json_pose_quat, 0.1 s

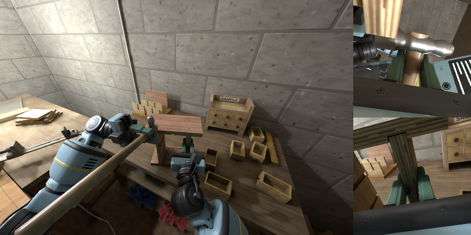R 541 -79 971, 99 -16 3, -16 -99 -1, 18. L 470 56 1082, -41 -90 12, 7 10 99, 25. Base. Head -4 35. Camera 201 -6 1331, 82 -6 -57, -7 -100 0
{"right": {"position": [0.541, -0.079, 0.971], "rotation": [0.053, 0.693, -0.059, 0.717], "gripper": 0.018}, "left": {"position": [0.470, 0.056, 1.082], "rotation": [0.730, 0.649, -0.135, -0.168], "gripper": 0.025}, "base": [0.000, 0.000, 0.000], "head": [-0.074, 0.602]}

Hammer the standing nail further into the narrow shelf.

{"right": {"position": [0.541, -0.078, 0.970], "rotation": [0.050, 0.696, -0.054, 0.714], "gripper": 0.000}, "left": {"position": [0.471, 0.072, 1.110], "rotation": [0.730, 0.649, -0.135, -0.169], "gripper": 0.000}, "head": [-0.071, 0.602]}
